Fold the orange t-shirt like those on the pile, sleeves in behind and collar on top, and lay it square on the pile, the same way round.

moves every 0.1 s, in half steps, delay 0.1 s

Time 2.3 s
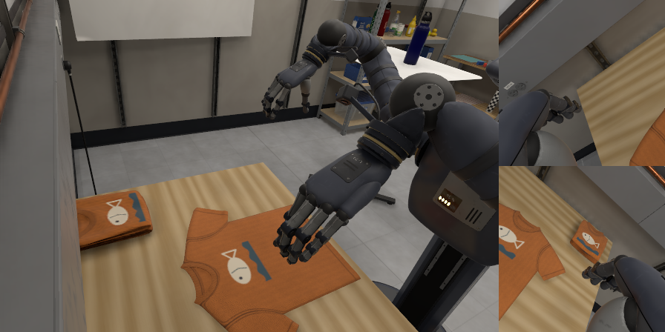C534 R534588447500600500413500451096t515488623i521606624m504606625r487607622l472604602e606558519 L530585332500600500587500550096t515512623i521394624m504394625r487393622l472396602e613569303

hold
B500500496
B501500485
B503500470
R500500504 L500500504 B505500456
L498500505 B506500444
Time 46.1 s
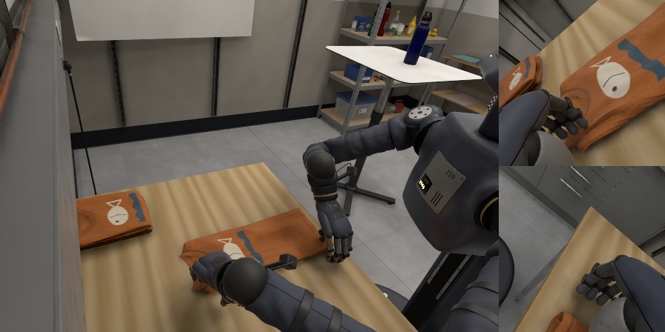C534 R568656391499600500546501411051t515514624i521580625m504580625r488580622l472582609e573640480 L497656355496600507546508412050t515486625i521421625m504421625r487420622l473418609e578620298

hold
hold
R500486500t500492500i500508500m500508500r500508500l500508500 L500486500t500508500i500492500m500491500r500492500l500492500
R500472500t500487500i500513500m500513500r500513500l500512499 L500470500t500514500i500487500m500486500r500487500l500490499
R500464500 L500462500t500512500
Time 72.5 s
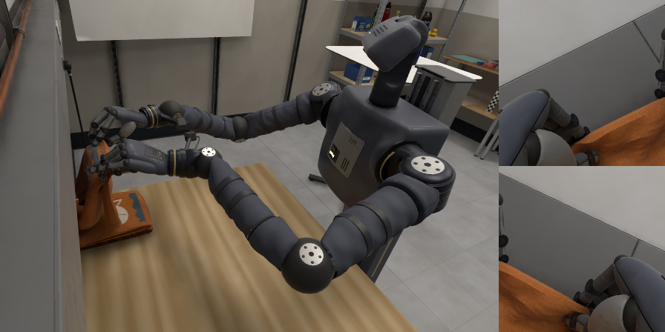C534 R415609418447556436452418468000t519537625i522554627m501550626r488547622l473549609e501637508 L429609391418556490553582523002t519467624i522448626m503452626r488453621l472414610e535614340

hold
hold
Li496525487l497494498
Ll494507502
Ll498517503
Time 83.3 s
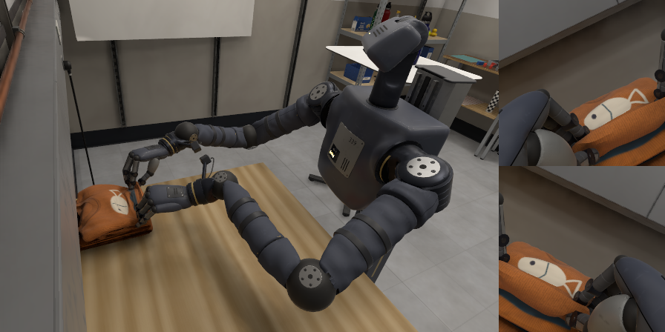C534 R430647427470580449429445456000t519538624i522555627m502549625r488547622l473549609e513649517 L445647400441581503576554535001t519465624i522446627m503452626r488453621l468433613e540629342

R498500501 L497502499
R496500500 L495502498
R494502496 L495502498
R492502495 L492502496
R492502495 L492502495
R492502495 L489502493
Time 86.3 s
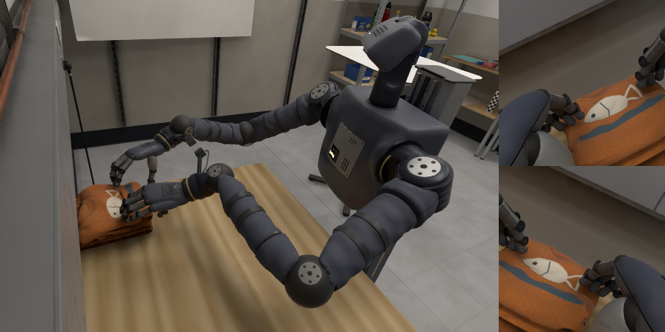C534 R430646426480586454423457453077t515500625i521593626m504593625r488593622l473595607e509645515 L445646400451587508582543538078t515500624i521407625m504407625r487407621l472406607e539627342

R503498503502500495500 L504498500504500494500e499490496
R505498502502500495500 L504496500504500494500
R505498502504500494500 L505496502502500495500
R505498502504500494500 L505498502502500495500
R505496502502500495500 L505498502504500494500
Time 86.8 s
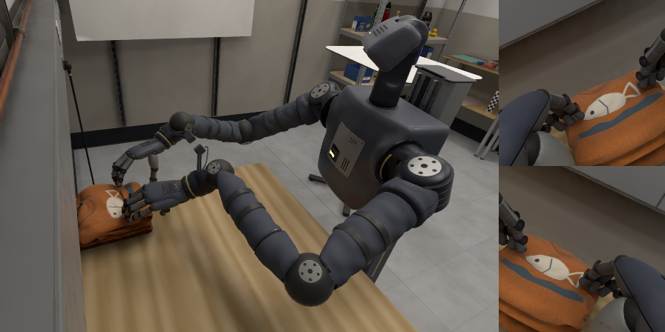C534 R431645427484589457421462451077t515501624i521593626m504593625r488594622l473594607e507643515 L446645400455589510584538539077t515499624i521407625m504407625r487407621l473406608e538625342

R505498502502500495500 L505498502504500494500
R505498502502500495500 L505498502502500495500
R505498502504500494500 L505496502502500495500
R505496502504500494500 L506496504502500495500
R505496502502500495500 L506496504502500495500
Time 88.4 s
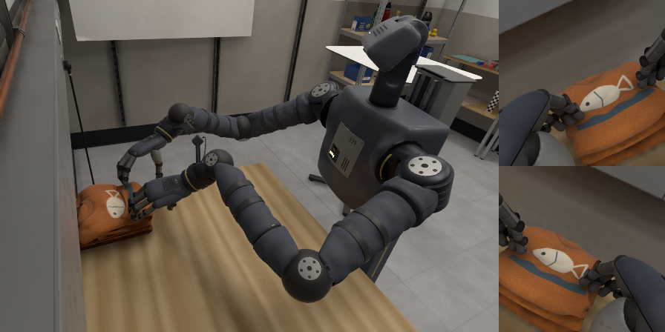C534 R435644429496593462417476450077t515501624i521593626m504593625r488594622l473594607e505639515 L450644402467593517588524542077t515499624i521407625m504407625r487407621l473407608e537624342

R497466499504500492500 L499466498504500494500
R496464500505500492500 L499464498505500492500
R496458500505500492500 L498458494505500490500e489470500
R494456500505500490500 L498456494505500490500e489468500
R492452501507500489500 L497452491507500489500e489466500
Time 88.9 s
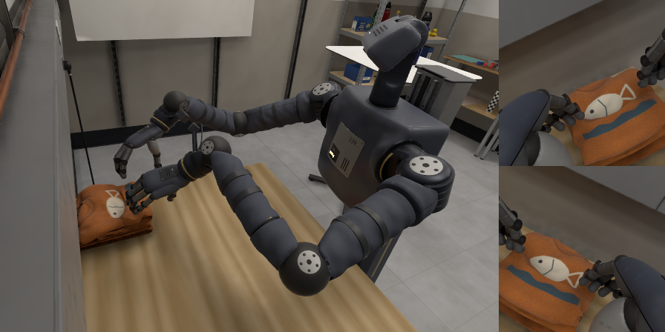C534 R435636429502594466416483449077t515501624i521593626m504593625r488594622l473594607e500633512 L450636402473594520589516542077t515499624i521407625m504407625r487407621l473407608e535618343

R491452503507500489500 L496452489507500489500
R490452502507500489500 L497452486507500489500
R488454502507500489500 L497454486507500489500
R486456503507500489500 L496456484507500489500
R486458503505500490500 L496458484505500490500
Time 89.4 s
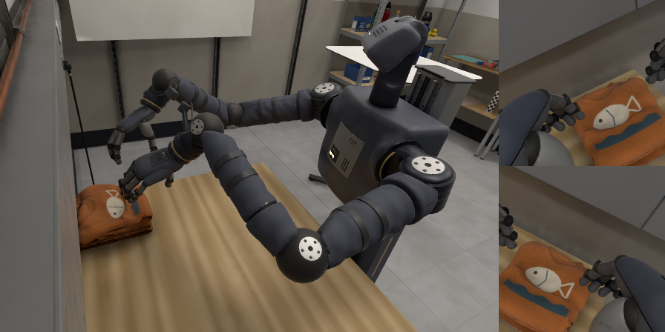C534 R432623430512595472415495448077t515501624i521593626m504593625r488594622l473594607e494621506 L449623399483595526590505543077t515499624i521407625m504407625r487407621l473407608e532610343

R484460504505500492500 L498460484505500490500
R484464504505500492500 L498466484505500490500
R486470503505500492500 L498470484504500492500
R490478502504500494500 L497476486504500494500
R494486500 L499486492
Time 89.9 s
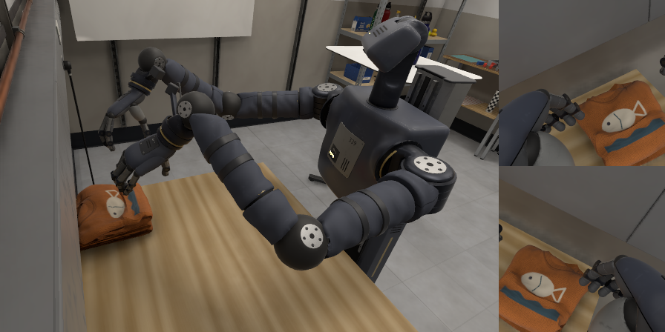C534 R429613431521595476415506448077t515501624i521593626m504593625r488594622l473594607e490610499 L449613395491595530590495543077t515499624i521407625m504407625r487407621l473407608e531604344

hold
R501500502500500500500 L500500500
hold
hold
R500498500
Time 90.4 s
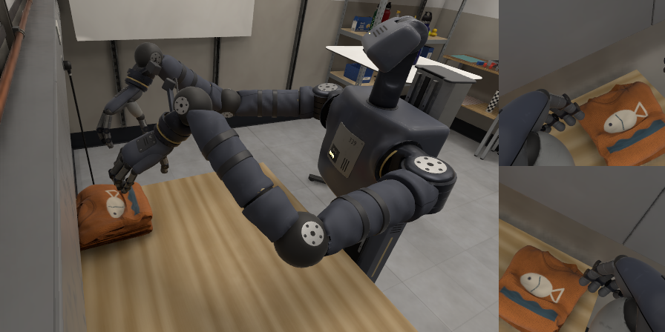C534 R428612431522595477415507448077t515501624i521593626m504593625r488594622l473594607e490608498 L449611394493595531590493543077t515499624i521407625m504407625r487407621l473407608e530602344

L504502494499502503500
L513506482498508507500
L519510470500512511500
L521512464500514513500
L522512462501516515500
L522514462500518517500e549526448
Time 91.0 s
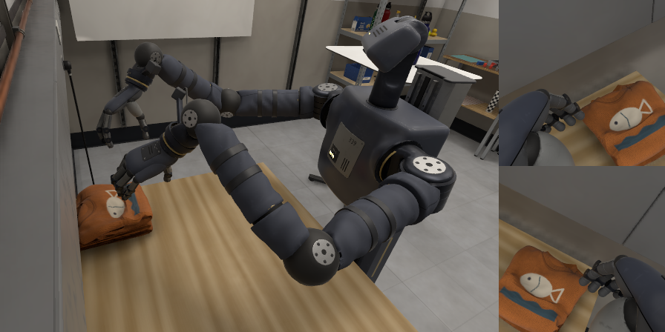C534 R428612431522595477415507448077t515501624i521593626m504593625r488594622l473594607e490608498 L452613388488594531593499536077t515499624i521407625m504407625r487407621l473407608e536607337

L523516459501518519500
L522518456501520519500
L519522454501522519500
L516524456499522522500
L514524458499522522500
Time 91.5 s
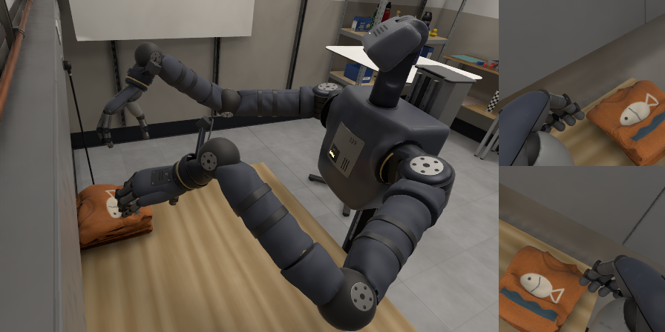C534 R428612431522595477415507448077t515501624i521593626m504593625r488594622l473594607e490607498 L457618377478591535597516519077t515499624i521407625m504407625r487407621l473407608e550615324

L514524456499524522500
L510526458500524523500
R500500500 L505528457502524523500
L501530461501524521500
L497528463499522522500
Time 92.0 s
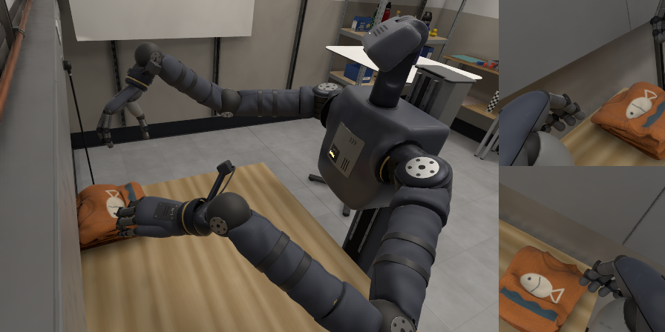C534 R428612431522595477415507448077t515501624i521593626m504593625r488594622l473594607e490607498 L459624366468586541593536498077t515499624i521407625m504407625r487407621l473407608e565623316

L494530466500522523500
L492530467500524523500
L488532468499522522500
L485530471499522522500
L483530477499520520500
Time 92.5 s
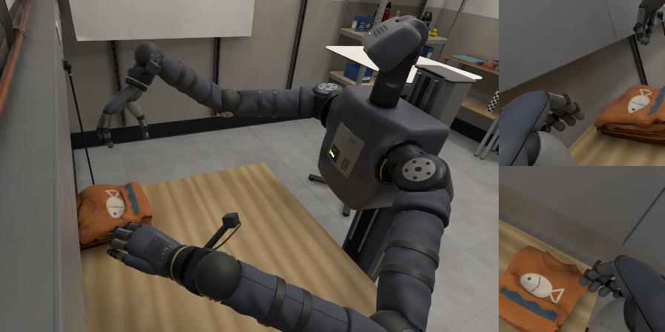C534 R428612431522595477415507448077t515501624i521593626m504593625r488594622l473594607e490607498 L457632357461578548582554480077t515499624i521407625m504407625r487407621l473407608e570630317

L482528481499520520500
L483526483498518518500
L481526484497516516500
L482522485499514515500
L482520487499514513500
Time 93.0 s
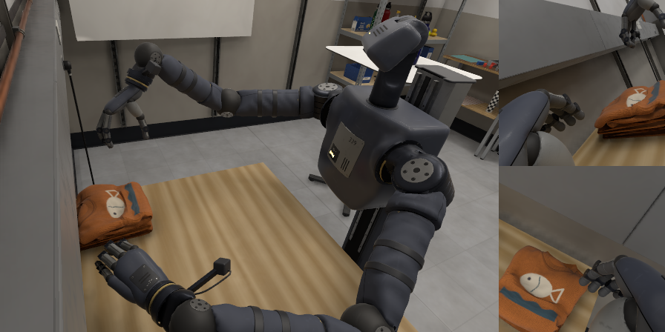C534 R428612431522595477415507448077t515501624i521593626m504593625r488594622l473594607e490607498 L452639352457571555567566467077t515499624i521407625m504407625r487407621l473407608e563638325

L486514492499510509500
hold
hold
hold
hold
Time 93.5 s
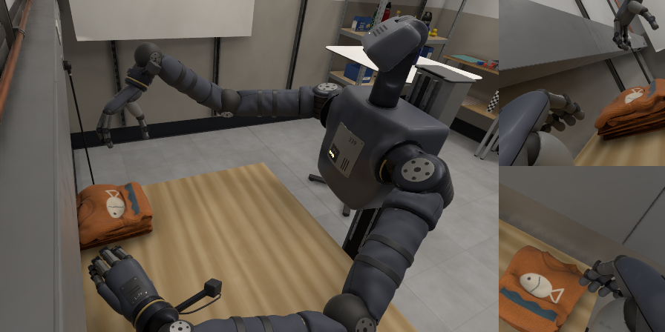C534 R428612431522595477415507448077t515501624i521593626m504593625r488594622l473594607e490607498 L449642350456568558560571462077t515499624i521407625m504407625r487407621l473407608e558638329

R503504501499500503500t500508500i500492500m500492500r500491500l500492502 L504494511498494494500t500491500i500509500m500509500r500509500l500508502
R507506502498500505500t500511500i500489500m500488500r500488500l500489502 L510486522497486491500t500488500i500513500m500512500r500513500l500512502
R510508505496500508500t500511500i500489500m500488500r500488500l500489501 L514478531495482487500t500488500i500513500m500512500r500513500l500512501e541492468
R512510504495500508500t500510500i500489500m500490500r500490500l500495500 L515476535496480484500t500489500i500505500m500511500r500505500l500507499
R510512503495500508500t500503500i500495500m500495500r500495500l500496500 L517474539496478484500t500497500i500505500m500505500r500505500l500500499
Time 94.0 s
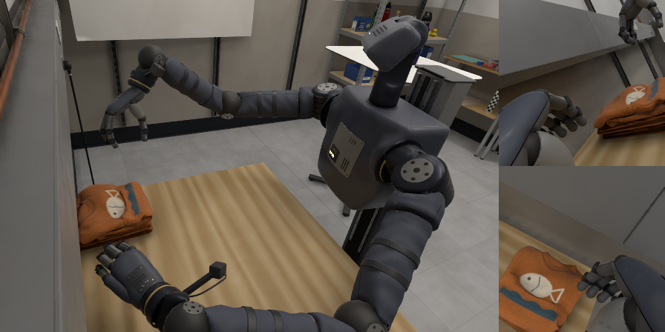C534 R429613432519595476415503448057t515510625i521583626m504582625r488582622l473583609e491610500 L451640354456573553567566466055t515488624i521419625m504418625r487419621l473419610e563637325

R510514505495500508500t500502500i500495500m500496500r500496500l500496500 L516476543496476484500t500498500i500504500m500504500l500501500
R512514504493500511500t500503500i500498500 L517474547498474484500t500498500i500502500m500501500l500501500
R515516505493500511500t500504500 L516474549498474484500t501482497i500508499m500505499
R517516504493500511500t501509499i500495499m500497499 L515476552499474485500t500496500i500502500m500501500
R514516503493500511500t500502500i500500499m500500499 L513480553497472486500t500502500i500499500
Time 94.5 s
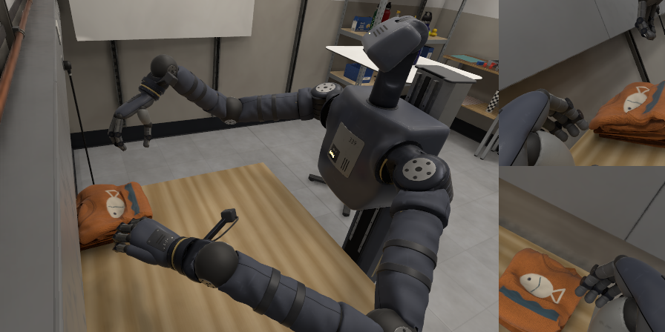C534 R432617432510595470415493448043t515517625i521575626m504575625r488576622l473578609e493619507 L455634365457581541582554480039t515479624i521426625m504425625r487424621l473422609e569628317

R514518503492500514500i500501500m500501500 L511480553498470488500
R517518504492500514500 L511482552498470488500
R517518506492500512500 L509484552498472490500
R515516505493500511500t500499500 L507488553499472492500
R514518503494500513500 L504492552500474494500e452506537
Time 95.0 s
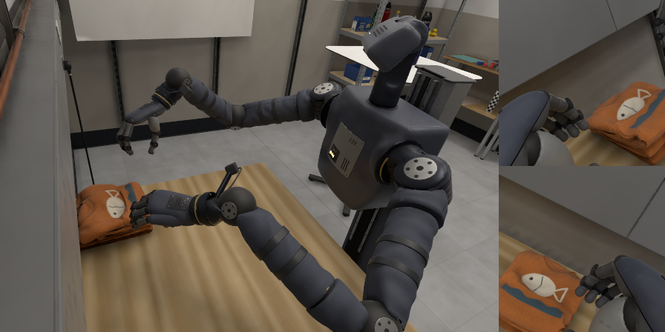C534 R436621433498593464416479449041t515519625i521575625m504575625r488576622l473578609e498628514 L459629379457586528590544502041t515481624i521425625m504425625r487424621l473422609e562629321

R514516503494500513500 L504494552499474496500e453504539
R515516505493500511500 L504496550499476498500
R515516505493498511500 L502498551499478498500
R514516503493498511500 L500500547500478500500
R511514502493500511500 L499502543498480501500
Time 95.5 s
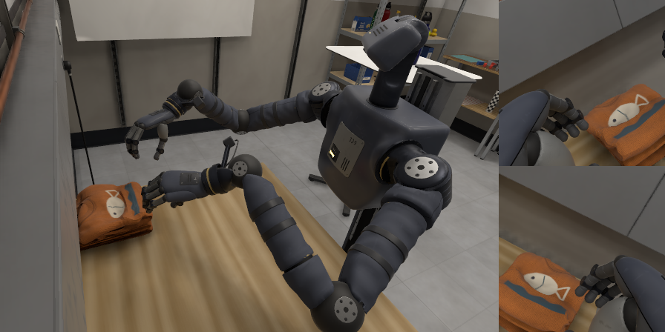C534 R439625434488590459419467451042t515519625i521575625m504575625r488576622l473578609e504635520 L460628392455588517588541522041t515481624i521425625m504425625r487424621l473422609e550631332

R511512502495500508500 L499504539499482503500
R511512502495500508500 L499504537499484503500
R510510503496500508500 L499508532499488503500
R508508504496500506500 L497506527500490504500
R504504500e507502512 L499504515501494502500
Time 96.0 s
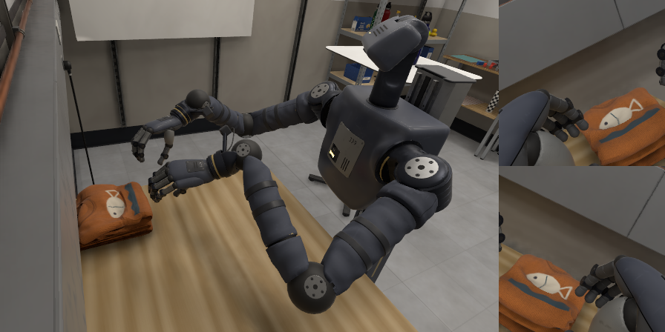C534 R442629435481587455423458452042t515519625i521575625m504575625r488576622l473578609e509640524 L459629402451587509583543536041t515481624i521425625m504425625r487424621l473422609e541634344

hold
hold
R502500499
R502502499501500502500 L500502500498500501500
R503514501498500507500 L501512502496500506500
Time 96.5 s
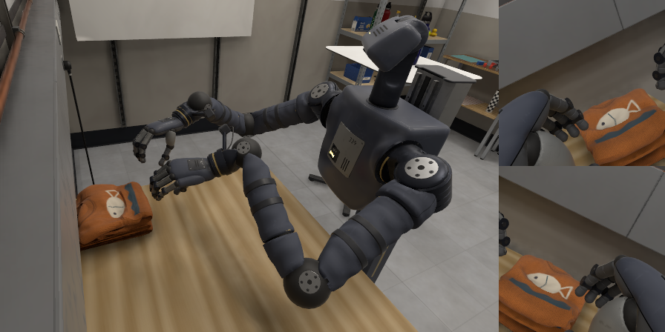C534 R442629435480586454423456453042t515519625i521575625m504575625r488576622l473578609e510641525 L459629404450586508582543538041t515481624i521425625m504425625r487424621l473422609e540634346

R504526500493500511500 L502524506494500513500
R506532500491500516500 L503532507492500518500e517520494
R506536498489500521500 L503536507490500519500e519520493
R505538496487500522500 L500538504487500522500e521524494
R502536495486500525500 L497538503488500524500e523526498
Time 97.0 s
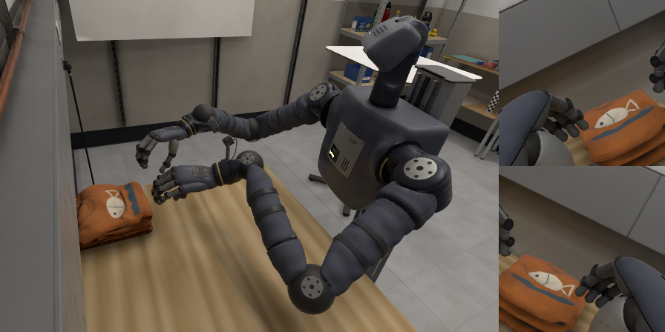C534 R443635434470580449429445456042t515519625i521575625m504575625r488576622l473578609e517647528 L459635405441580503576555535041t515481624i521425625m504425625r487424621l473422609e544638345

R500534494486500525500 L494536502488500524500e521524499
R495532493488500524500 L494532500488500524500e519520499
R493526492487500522500 L490526497488500524500
R493522492489500521500 L488520496487500522500
R492516490490500519500 L488516496490500519500
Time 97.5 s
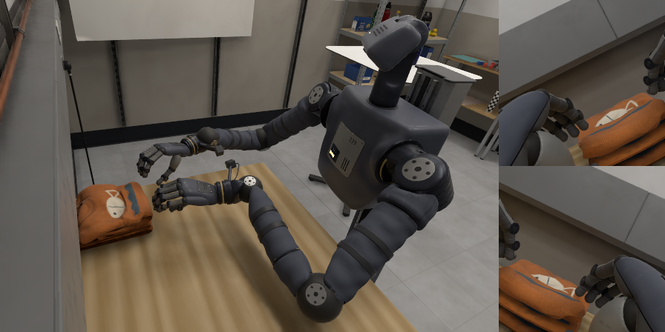C534 R442643432454565440443426464042t515519625i521575625m504575625r488576622l473578609e527656528 L457643405424565494562574527041t515481624i521425625m504425625r487424621l473422609e549644345

R491512493490500514500 L490512497493500515500
R494506496495500508500 L495506498
L497502499499500503500
hold
hold
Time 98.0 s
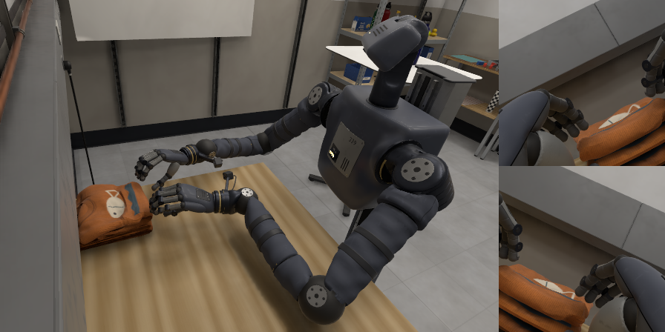C534 R440646431447556436452418468042t515519625i521575625m504575625r488576622l473578609e529659526 L454646404418556491553582523041t515481624i521425625m504425625r487424621l473422609e550646345

hold
hold
hold
R500498500
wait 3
R495500498 L494500496
R486502492 L486502492
R481502488 L481504488
R475502486 L476504488
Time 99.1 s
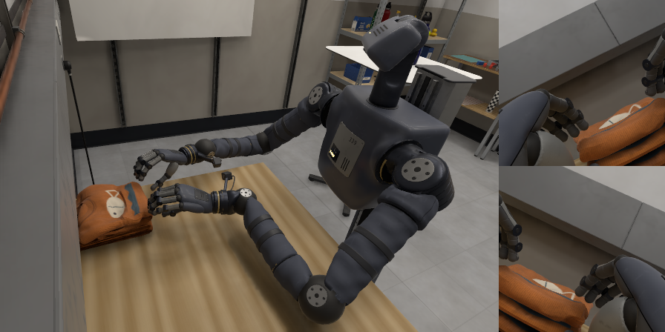C534 R438646430447556436452418468042t515519625i521575625m504575625r488576622l473578609e528659525 L453646403418556491553582523041t515481624i521425625m504425625r487424621l473422609e550646345

R473502485 L475500486e490488497
R471498485 L476500488
R474498486 L478500487
R479498489 L483500489
R489500493 L489498493
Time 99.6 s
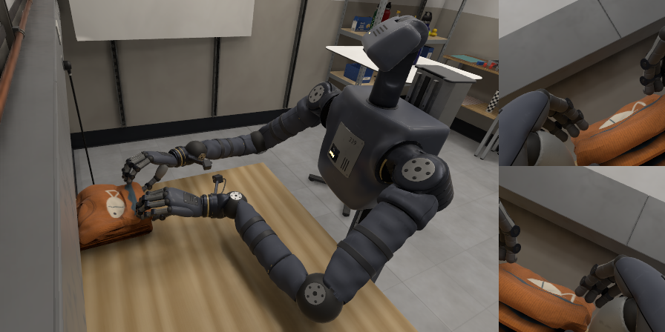C534 R431646426447556436452418468042t515519625i521575625m504575625r488576622l473578609e522656521 L447646400418556491553582523041t515481624i521425625m504425625r487424621l473422609e548644345

R495500498
hold
hold
Rt500504500i500497500m500497500r500497500l500497500 Lt500498500i500503500m500503500r500503500l500502500
Rt500505500i500495500m500495500r500495500l500495500 Lt500496500i500504500m500505500r500505500l500504500
Rt500505500i500495500m500495500r500495500l500495500 Li500504500
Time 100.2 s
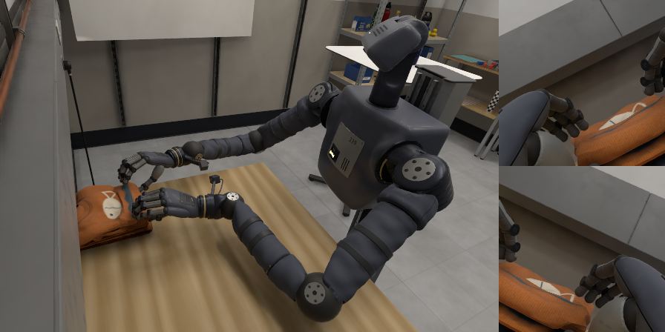C534 R430646426447556436452418468041t515519625i521574625m504575625r488575622l473577609e520655520 L445646399418556491553582523040t515481624i521425625m504426625r487424621l473422609e548644345

Rt500505500i500495500m500495500r500495500l500495500 Lt500496500i500504500m500505500r500505500l500504500
Rt500505500i500495500m500495500r500495500l500495500 Li500504500m500505500r500504500l500504500
Rt500505500i500495500m500495500r500495500l500495500 Lt500497500i500504500m500505500r500505500l500504500
Rt500505500i500495500m500495500r500495500l500495500 Lt500497500i500504500m500505500r500504500l500505500
Rt500505500i500495500m500495500r500495500l500495500 Lt500497500i500504500m500505500r500504500l500505500
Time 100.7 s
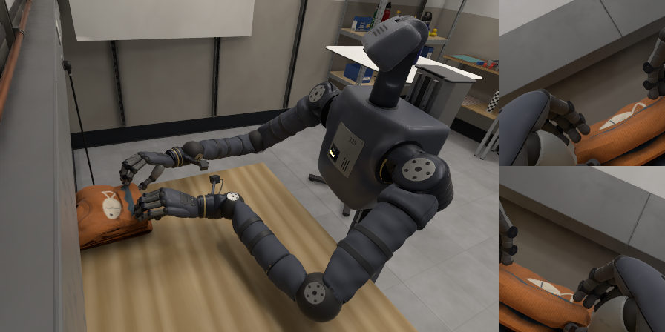C534 R430646426447556436452418468024t515527625i521566625m504566625r488567622l472569609e520655520 L445646399418556491553582523027t515476624i521432625m504434625r487432621l473429609e548644345

Rt500505500i500495500m500495500r500495500l500495500 Lt500497500i500504500m500505500r500504500l500505500
Rt500505500i500495500m500495500r500495500l500495500 Lt500496500i500504500m500505500r500504500l500505500
Rt500505500i500495500m500495500r500495500l500495500 Li500504500m500505500r500504500l500506500
Rt499505500i500494500m500495500r500495500l500495500 Lt499496500i500504500m500505500r500505500l500506500
Rt499506500i500494500m500495500r500495500l500495500 Lt499496500i500504500m500505500r500505500l500506500
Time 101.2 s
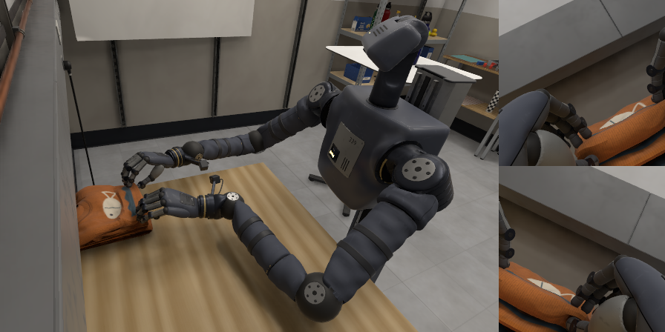C534 R430646426447556436452418468010t516534625i521558626m504559625r488559622l472561609e520655520 L445646399418556491553582523016t516471624i521438625m504442625r487439621l472437610e548644345

Rt500506500i500494500m500494500r500495500l500495500 Lt500496500i500505500m500505500r500505500l500506500
Rt500507499i500494499m500494499r500495500l500494500 Lt500495500i500505500m500505500r500505500l500506500
Rt500509499i500492498m500493499r500495500l501494500 Lt500495500i500505500m500505500r500505500l500506500
Rt500505499m500493499r500495500l501495500 Lt500495500i500506500m500506500r500505500l500506500
Rt501511497i499494498m500496498r500496500 Lt500493500i500506500r500505500
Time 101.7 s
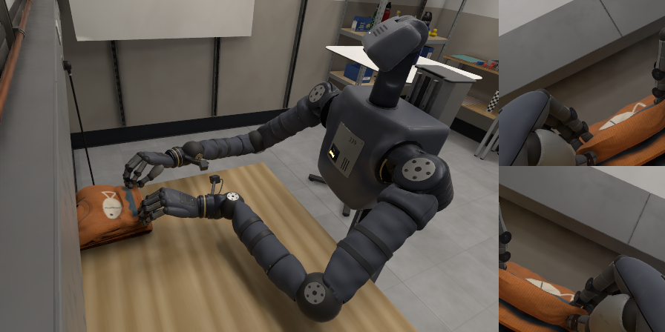C534 R430646426447556436452418468002t515536626i522553626m504553627r488551622l472552609e520655520 L445646399418556491553582523006t515467625i521444626m504448626r487446622l472447610e548644345

Rt503530488i498485494m501491495 Lt500497499i500508498r500505500
Rt506546476i497477489m502487492 Lt501489497m500505497
Rt507551469i496473485m502485491 Lt503470488i498516493m501510494
Ri495473486m500484491 Lt506456478i497523489m501514492
Rt507550470i496473486 Lt507451472i497527486m501516491
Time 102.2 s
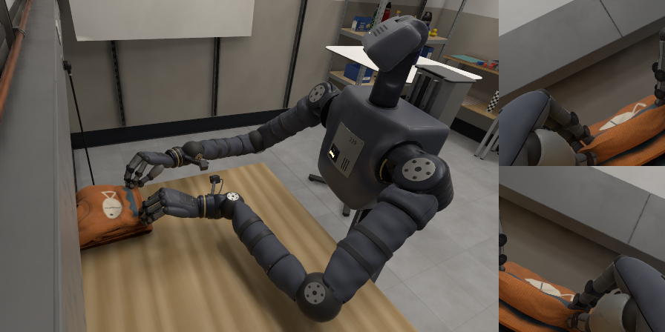C534 R430646426447556436452418468000t515537626i522551626m507553627r488547622l473549609e520655520 L445646399418556491553582523003t515466625i521447626m504450627r487453622l472451610e548644345

hold
Lm501517490
hold
hold
R500492500 L500492500
R500484500 L500484500
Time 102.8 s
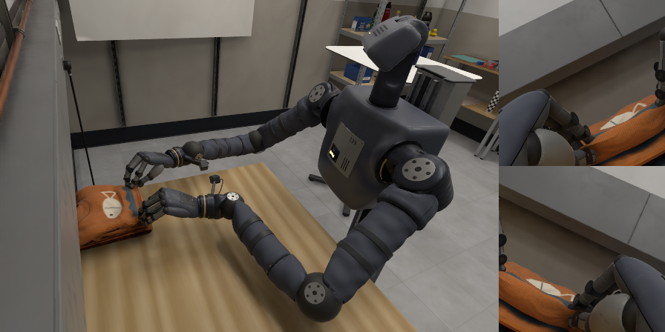C534 R430646426447556436452418468000t515538626i522551626m505553627r488547622l473549609e520655520 L445646399418556491553582523001t515464625i522447626m504449627r487453622l472451610e548644345

R500476500 L499476498
R500474500 L499472498
R500472500 L499470498
R500472500 L497472499e490484495
R499476498 L497474499
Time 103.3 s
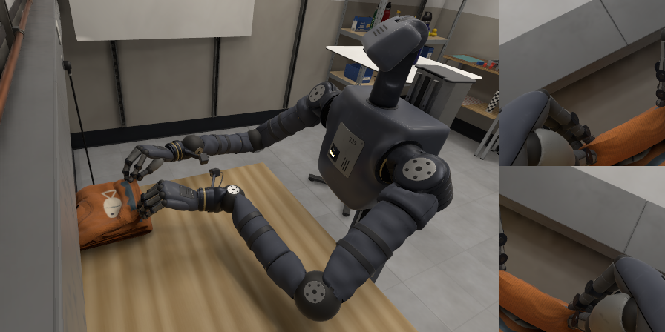C534 R430639426447556436452418468000t515538626i522551626m505553627r488547622l473549609e519654520 L445640399418556491553582523001t515464625i522447626m504449627r487453622l472451610e547642344

R500480500 L500480500
L500488500
R500496500
hold
hold
hold
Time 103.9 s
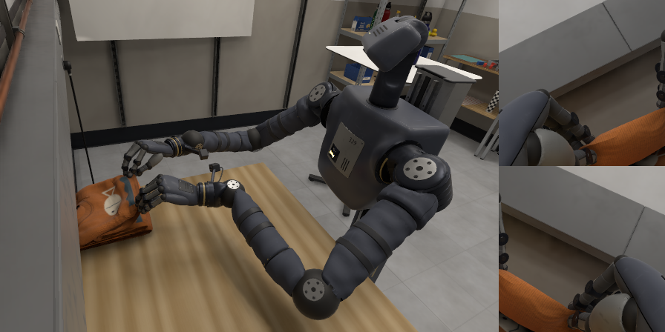C534 R429636425447556436452418468000t515538626i522551626m505553627r488547622l473549609e518653520 L445636399418556491553582523001t515464625i522447626m504449627r487453622l472451610e545639344

Lt507454473i496527486m502516490
Lt504468484i498515492m501506494r500493501l499495500
Lt501494496i499495499m500487500r499486501l499484501
Lt500512500i499485500m501482499r499478500l500476500
Lt500518500i499482499m500485498r501485499l501483499
Lt500519501i499485499m500489499r501490499
Lt500507500i499494499m500495500r501495500l501496499
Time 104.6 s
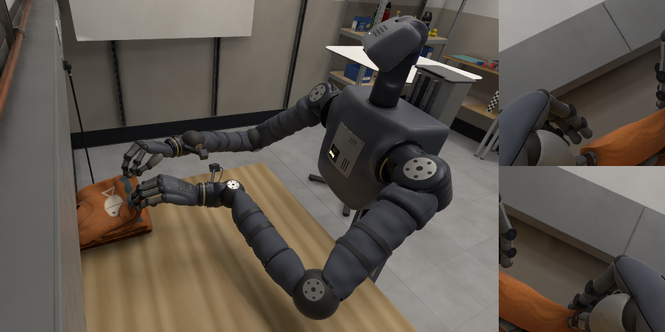C534 R429636425447556436452418468000t515538626i522551626m505553627r488547622l473549609e518653520 L445636399418556491553582523023t515472624i522433626m504433626r487433622l472430610e545639344

Li499500500
Lt500498500i500502500
L497504499
L494506496
L492508495
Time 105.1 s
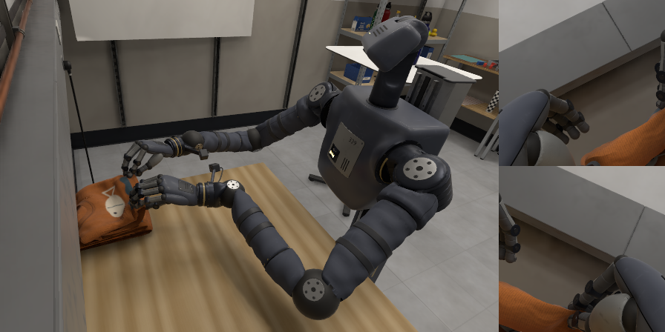C534 R429636425447556436452418468000t515538626i522551626m505553627r488547622l473549609e518653520 L445636399418556491553582523035t515478624i521428625m504428626r488428622l472426609e545640344

L489508493
L489510493
L489512493
L489512493
L489512493
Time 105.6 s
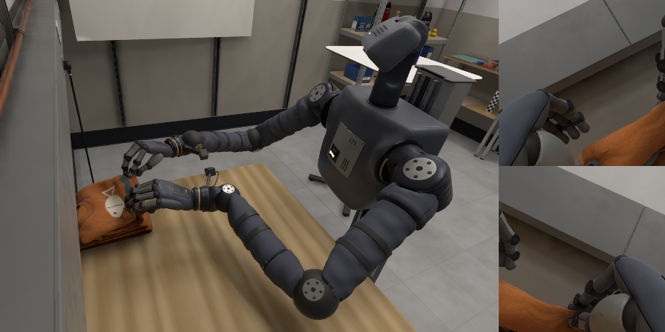C534 R429636425447556436452418468000t515538626i522551626m505553627r488547622l473549609e518653520 L442639397418556491553582523035t515478624i521428625m504428626r488428622l472426609e546640344

L489510493
L490510495
L490508495
L492506496
hold
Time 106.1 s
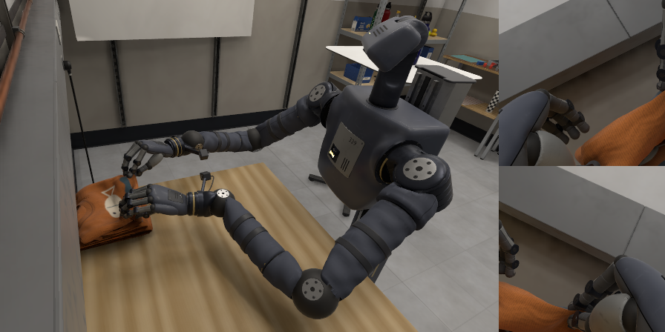C534 R429636425447556436452418468000t515538626i522551626m505553627r488547622l473549609e518653520 L439642395418556491553582523035t515478624i521428625m504428626r488428622l472426609e545641345

hold
hold
hold
Lt499500501
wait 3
L500500500504500492500t500496500i500502500m500503500r500503500l500503500
L500500500509500484500t500493499i500504500m500506499r500505500l500506500e492484495
L497498499511500479500t500493499i500504500r500505500
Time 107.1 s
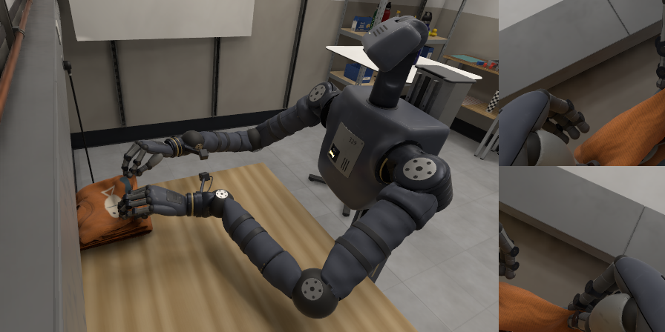C534 R429636425447556436452418468000t515538626i522551626m505553627r488547622l473549609e518653520 L438642395419558491555580524033t515477625i521429625m504429626r488429622l472426609e545640345

L497498499509500479500t500494500i500504500m500505500r500505500l500505500
L500500500506500487500i500504500m500504500r500505500l500505500
Lt500497500i500504500m500504500r500505500l500505500
L503498501t500495500i500504500m500505500r500505500l500505500
Li500504500m500504500r500505500l500505500
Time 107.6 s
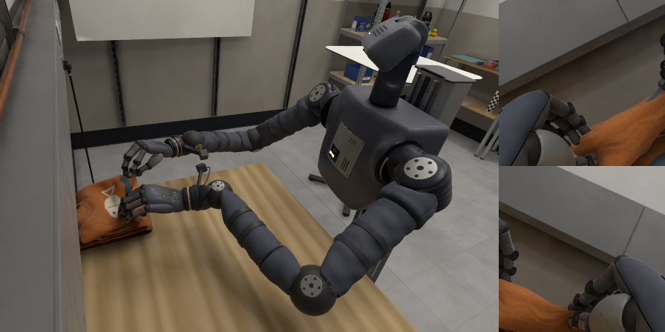C534 R429636425447556436452418468000t515538626i522551626m505553627r488547622l473549609e518653520 L438643395427569495565571529017t515468625i521435625m504437625r488437622l472435609e543637344

Lt500495500i500505500m500504500r500505500l500504500
L503500501t500495500i500505500m500505500r500506500l500504500
Lt500494499i500505500r500506500l500504500
Lt500494499i500506500m500505500r500506500l500505500
L502498499t500494499i500506499m500505500r500506500l501505500
